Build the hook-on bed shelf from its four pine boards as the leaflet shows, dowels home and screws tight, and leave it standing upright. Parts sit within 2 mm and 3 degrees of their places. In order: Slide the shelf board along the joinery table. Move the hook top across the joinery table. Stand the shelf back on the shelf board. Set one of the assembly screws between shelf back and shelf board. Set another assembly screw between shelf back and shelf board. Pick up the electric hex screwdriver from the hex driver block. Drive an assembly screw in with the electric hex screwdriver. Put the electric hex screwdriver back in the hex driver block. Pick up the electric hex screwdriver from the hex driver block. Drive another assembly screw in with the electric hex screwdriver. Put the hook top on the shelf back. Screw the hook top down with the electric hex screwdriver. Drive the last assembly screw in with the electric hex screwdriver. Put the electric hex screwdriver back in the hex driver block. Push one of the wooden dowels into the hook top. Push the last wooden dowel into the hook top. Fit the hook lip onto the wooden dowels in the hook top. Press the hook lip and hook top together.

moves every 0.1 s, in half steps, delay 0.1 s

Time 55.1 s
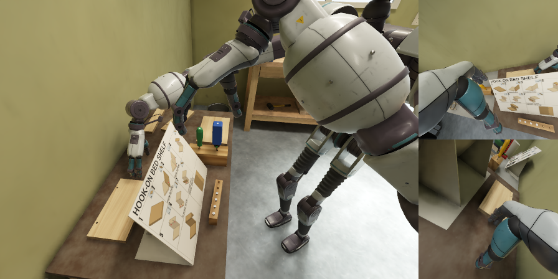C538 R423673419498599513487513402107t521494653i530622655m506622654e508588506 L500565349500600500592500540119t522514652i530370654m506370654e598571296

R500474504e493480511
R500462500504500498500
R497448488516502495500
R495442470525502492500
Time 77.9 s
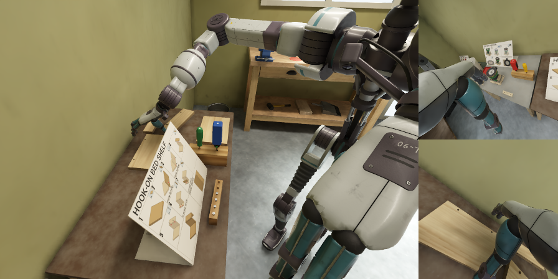C538 R427663459500600507401500511119t521468641i530648642m506648643e513554535 L531565279500600500575500567119t522514652i530370654m506370654e642571259

R471496396498490502500 B486496474
R477502398500490500500 B487497474
R475500396500490500500 B487497474
R475498394500490500500e445492425 B487496475
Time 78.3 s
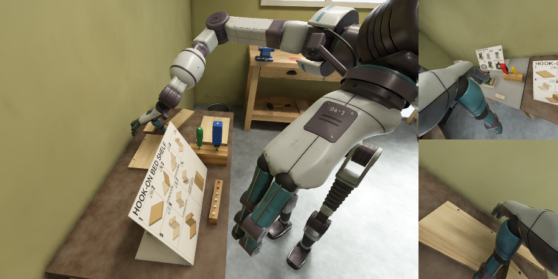C538 R427663459500600507401500510119t521468641i530648642m506648643e512553535 L524565293500600500580500561119t522514652i530370654m506370654e633571265

R475498396500490500500e447492422 B487496475
R473498400500488502500e451494424 B487496475
R475500400500488502500e453498424 B487496474
R477502400498490500500e455500426 B487496475
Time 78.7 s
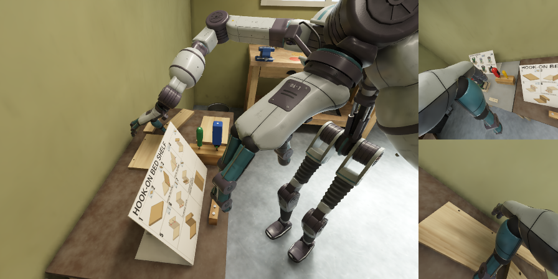C538 R427663458500600507400499510119t521468641i530648642m506648643e512551533 L517565309500600500584500554119t522514652i530370654m506370654e623571273

R477500402498490500500e457502425 B487496475
R473496402500490500500 B487496476
R475498404500490500500 B488496476
R478502406500490502500 B488497477
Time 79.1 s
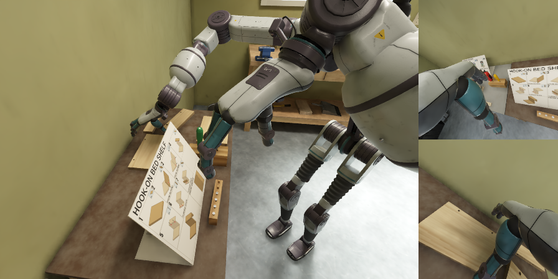C538 R426663458501600507400500510119t521468641i530648642m506648643e514551533 L513565321500600500588500548119t522514652i530370654m506370654e617571278

R478500410500492502500e468502431 B488497477
R478498410500492502500e468500429 B488497478
R478498412500490500500e470502430 B489496479
R480500415500490500500e474504436 B489497479
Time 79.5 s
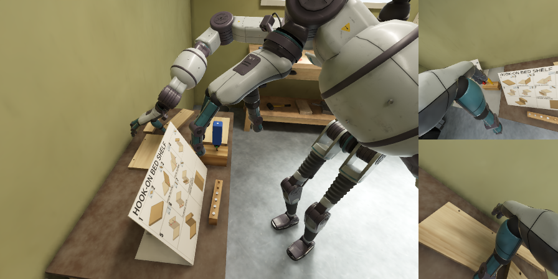C538 R427663457500600507400500510119t521468641i530648642m506648643e517552530 L509565336500600500591500542119t522514652i530370654m506370654e609571286

R479500418498492502500e476506438 B489497479
R479500422498492502500e479508442 B490497480
R481500423500492500500e479508440 B491497481
R481500425500492500500e479508440 B491497482
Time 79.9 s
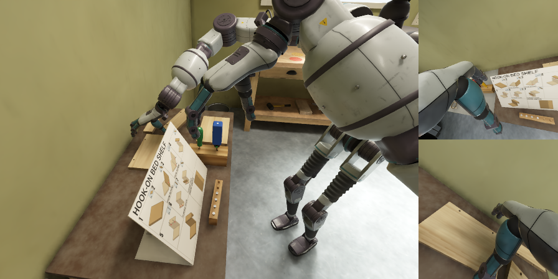C538 R427663457500600507400500510119t521468641i530648642m506648643e521554528 L507565348500600500593500536119t522514652i530370654m506370654e603571292

R482500429500494500500e481506443 B491497483
R484500433500494502500e483508447 B491497484
R484498437500494502500e486508451 B491498484
R485498441500494502500e488508453 B492498485
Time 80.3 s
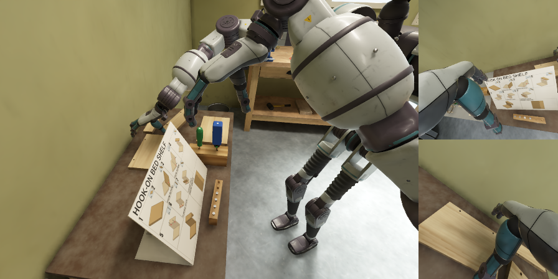C538 R427663457500600507400499510119t521468641i530648642m506648643e523555526 L505565357500600500595500532119t522514652i530370654m506370654e600571296

R487500443500494500500e488508455 B493498486
R485500445500494500500e490506457 B493498487
R486502451500494500500e490506459 B494498487
R488500457 B494498488
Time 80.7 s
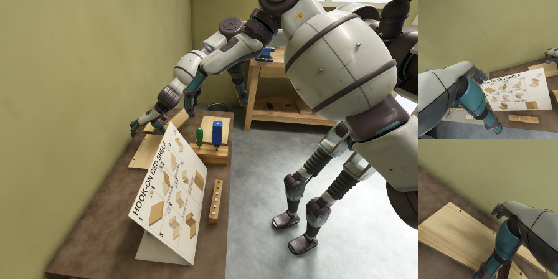C538 R427663457500600507400500510119t521468641i530648642m506648643e527557523 L505565366500600500596500528119t522514652i530370654m506370654e596571302

R490498461500496502500 B495498490
R493502464500496502500 B495498491
R491498465500496500500 B496499492
R491502471 B496499493
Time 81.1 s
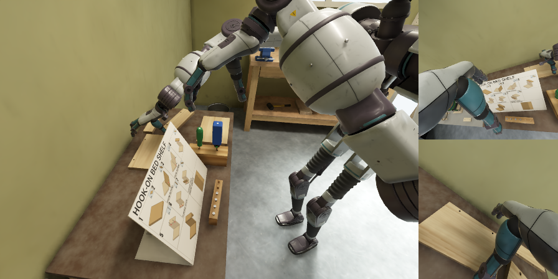C538 R427663457500600507400499510119t521468641i530648642m506648643e530558522 L504565373500600500597500525119t522514652i530370654m506370654e593571305

R494502474500498500500 B497499494
R496500480 B497499495
R495498486500498502500 B498500496
R495500488 B499500497
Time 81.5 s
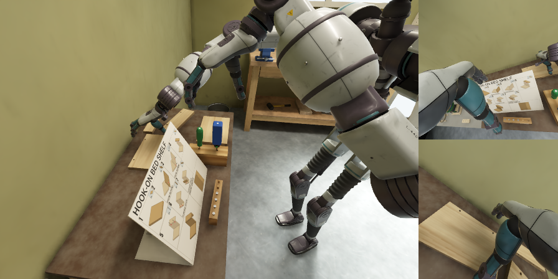C538 R427663457500600507400499510119t521468641i530648642m506648643e531560521 L504565376500600500597500523119t522514652i530370654m506370654e592571307

R497500490
B499499499
hold
hold
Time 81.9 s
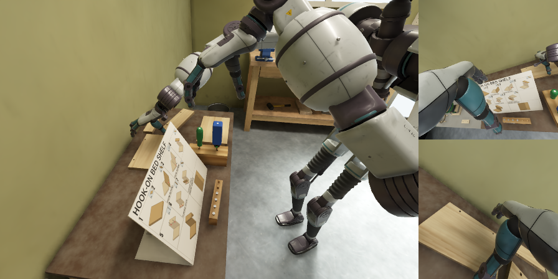C538 R426663457500600507400499510119t521468641i530648642m506648643e532560521 L504565376500600500597500523119t522514652i530370654m506370654e592571307

hold
hold
hold
hold
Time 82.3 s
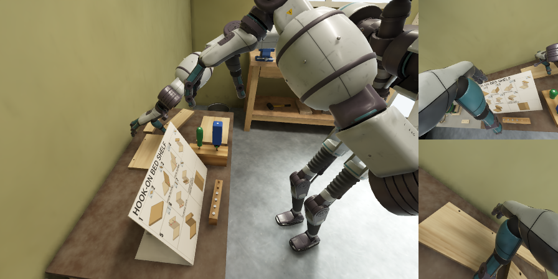C538 R427663457500600507401499510119t521468641i530648642m506648643e532560521 L504565376500600500597500523119t522514652i530370654m506370654e592571307

hold
hold
R500504498
R499512492
R501522484
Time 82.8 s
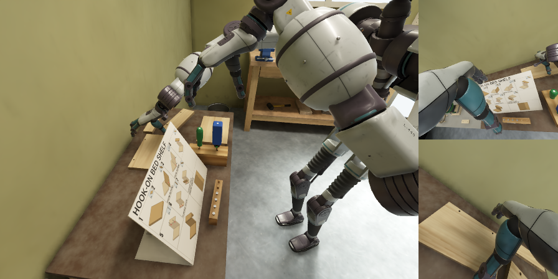C538 R427664457500600507401499510119t521468641i530648642m506648643e532561520 L504565377500600500597500523119t522514652i530370654m506370654e592571307

R500530478500502500500
R500538474498502502500
R500542472
R498540482
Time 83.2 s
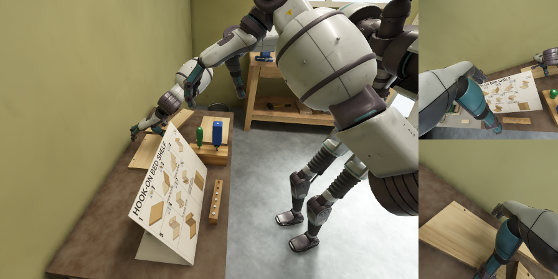C538 R426670452499600506401499511119t521468641i530648642m506648643e531566514 L504565376500600500597500523119t522514652i530370654m506370654e592571307

R499536488e500520472
R499530494e498514478
R500524496
R502520498
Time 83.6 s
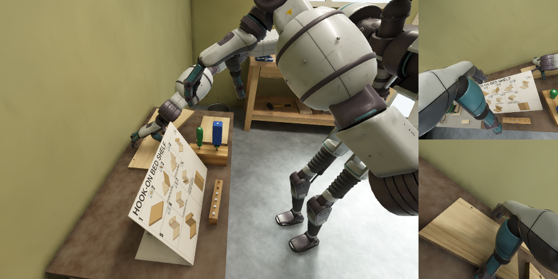C538 R426677450499600506401498511119t521468641i530648642m506648643e531569510 L504565376500600500597500523119t522514652i530370654m506370654e592571307

R498510498
hold
hold
hold
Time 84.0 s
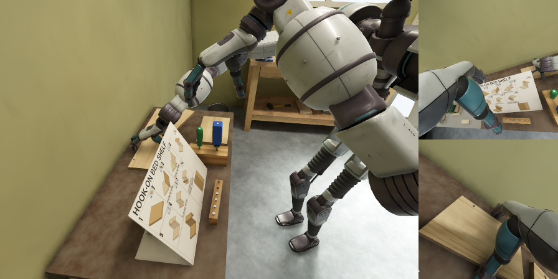C538 R426680449499600506401498511119t521468641i530648642m506648643e532571509 L504565376500600500597500523119t522514652i530370654m506370654e592571307

hold
Rt500504502i500496503m500496503
Rt500505503i500494504m500495504
Ri500494504m500495504
Ri500494504m500495504
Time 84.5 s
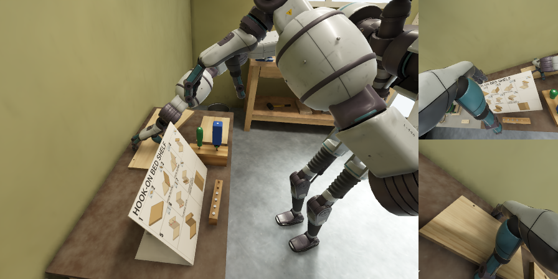C538 R426680449499600506401498511119t521471642i530645644m506646645e532571509 L504565376500600500597500523119t522514652i530370654m506370654e592571307

Ri500495503m500495503
Rt501501501i500495503m500494503
Rt501503502i500496503m500494503
Rt500504502i500501500m500495503
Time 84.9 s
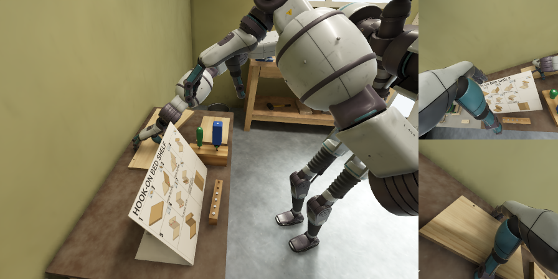C538 R426680449499600506401498511119t521474644i530638648m506639649e532571509 L504565376500600500597500523119t522514652i530370654m506370654e592571307

Rt500504502m500496503
Rt500504502m500501499
Rt500502502
Rt500505502i500494503m500496501
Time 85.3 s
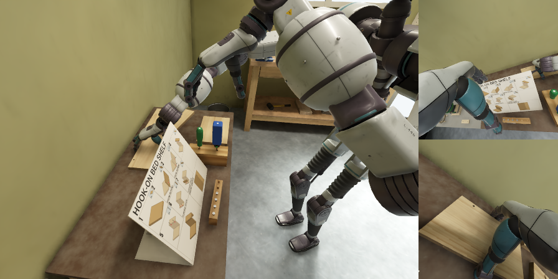C538 R426680449499600506401498511119t521478647i530639648m506637651e532571509 L504565376500600500597500523119t522514652i530370654m506370654e592571307

Rt500512503i500488504m500491502
Rt500518504i500485505m500489503
Rt500518504
Rt500519505i500487504m500490502
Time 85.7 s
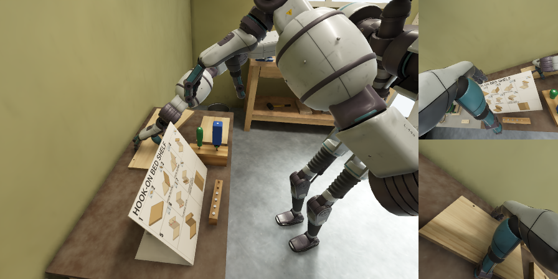C538 R426680449499600506401498511119t522479647i530636650m506635651e532571509 L504565376500600500597500523119t522514652i530370654m506370654e592571307

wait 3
R500500500
R500494500
R500484502
R498470504
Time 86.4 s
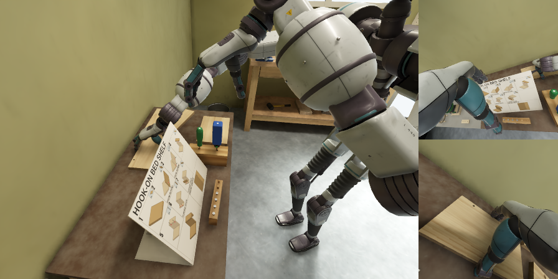C538 R426679449499600506401498511119t522481648i530636650m506636652e531571510 L504565376500600500597500523119t522514652i530370654m506370654e592571307

R501450516t498517503m500489502
R506436528
R510430545e503448560
R515432553e508446566
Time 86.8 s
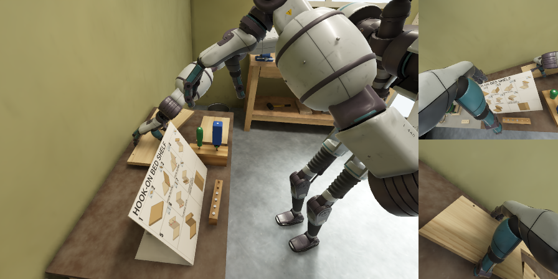C538 R427671452498600506401498511119t522481649i530637649m506636652e531565516 L504565376500600500597500523119t522514652i530370654m506370654e592571307

R517438555e510450565
R516448549
R513462537
R508476523
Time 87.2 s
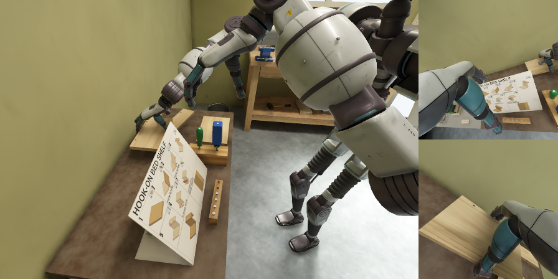C538 R430657464498600506401498511119t522482649i530637649m506636652e534554532 L504565377500600500597500523119t522514652i530370654m506370654e592571307

R505488510
Rt497515503m500488502
hold
hold
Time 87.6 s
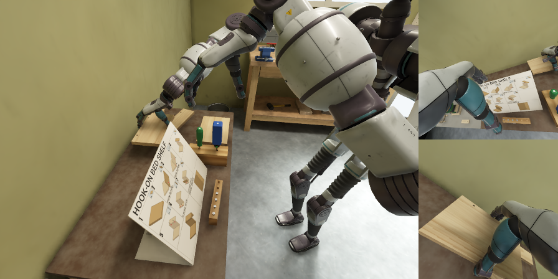C538 R431655466499600506401498511119t522482649i530637649m506636652e535553534 L504565376500600500597500523119t522514652i530370654m506370654e592571307

R504494502498502496500 L499504510500502502500t500499500i500501500m500502500
R512490503495502492500 L498510522502506504500t500495501i500505501m500505500
R525484508493502485500 L494518543505512506500t500492501i500508501m500508500
R535478511488500477500 L491526561507518507500t500490501i500510501m500510500
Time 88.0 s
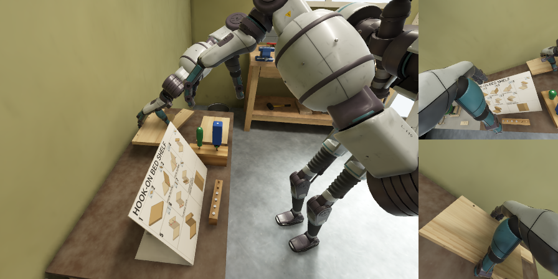C538 R433654466503600504401502512119t521481649i530637649m506636652e535552536 L503566379499600501598501520116t522510653i530374654m506373654e591573309

R543472512483500471500 L487536579509524511500t500490500i500510500m500511500
R551472514481502468500e515486539 L486540590511526513500t500489500i500510500m500511500
R553470513481502466500 L484542594511528515500t500489500i500510500m500511500
R553468513481502466500 L484542594511528515500t500489500i500510500m500511500
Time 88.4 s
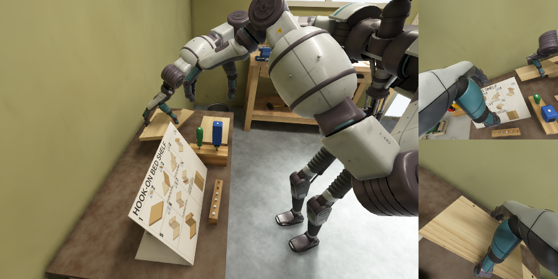C538 R442650468520598494403521511119t521481649i530637649m506636652e538551542 L501573394493599507600507506093t522499653i530386655m506385654e590580313

R555472513481502466500 L484544594513528515500t500489500i500511500m500511500e495550529
R555474513481502466500 L482544594513528515500t500489500i500511500m500511500e495548529
R555472513479502464500 L482542594513528515500t500490500i500511500m500511500
R555472513479502464500 L482542594513528515500t500490500i500510500m500511500
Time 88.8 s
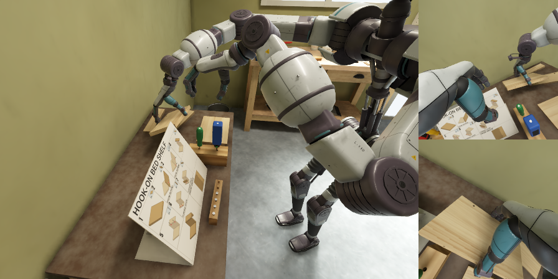C538 R454643470543588481411545508119t521481649i530637649m506636652e541551550 L497582415485597517597517486066t522486653i530399655m506399654e588590319

R553472513481502466500e512508523 L482544594511528515500t500492500i500505500m500505500
R553474513481500466500t499514503m500487503e512508521 L482544594511528515500t500498500i500504500m500504500
R555474513481500464500e514512521 L482542594513528515500t500498500m500501500
R555478513481502464500e514516521 L482544592513528515500t500495499i500506499m500503499
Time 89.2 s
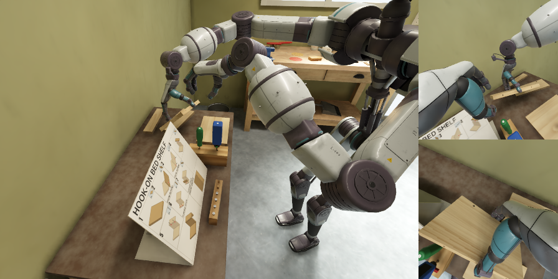C538 R467637472562572469424566501119t521481649i530637649m506636652e544553555 L492590435480594528590529468047t522476653i530408655m506408654e586600328

R551478510481502468500e512514519 L483536584511526513500t499500500i500500499m500501500
R543480510486502473500 L486532570511520511500t499500500i500499500
R531486507490500481500 L490522547509514509500
R520490502493500487500 L495514529505508506500m500499500
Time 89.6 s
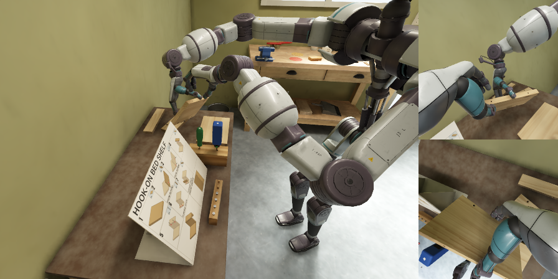C538 R478632475575552460441580493119t521481649i530637649m506636652e547555560 L489598453478590539580539455044t521475653i530410654m506410654e584607337

R510496501 L497506510502504502500
R504498500
L500500500
hold
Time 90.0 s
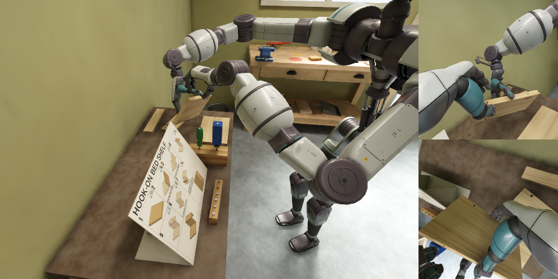C538 R480630475578546458445583491119t521481649i530637649m506636652e547557561 L488600457478588541578541452045t521475653i530409655m506409654e584609339

hold
hold
Rt500514503i499485505 L498508502t500497500i500504500m500503500
L495516507500502502500t500495500i500505500m500505500
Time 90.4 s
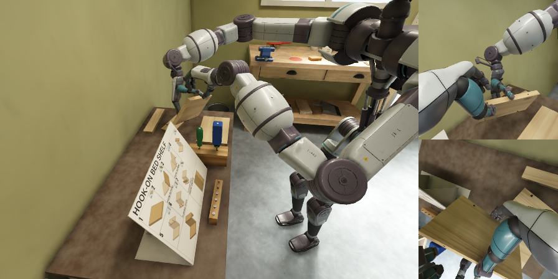C538 R481630475578546458446583491119t521481649i530637649m506636652e547557561 L488600458478588542578542453045t521475653i530409655m506409654e584609339

L491530513i500505500
L488540519t501496500m500501500
L488546521t502483496i500511497m500505498
L490546521498500500500t500499500i500501500m500501500
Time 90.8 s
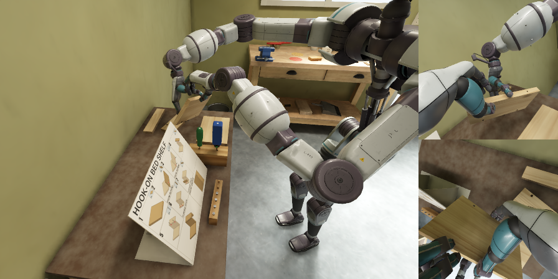C538 R481630475578546458446583491119t521481649i529637650m506636652e547557561 L485608461478588542577542452031t522467653i530417654m506414654e584613342

L492538519t500492499i500506499m500504500
L493530515t499508502i500494501m500499501
L495522508
L499514506i500495501
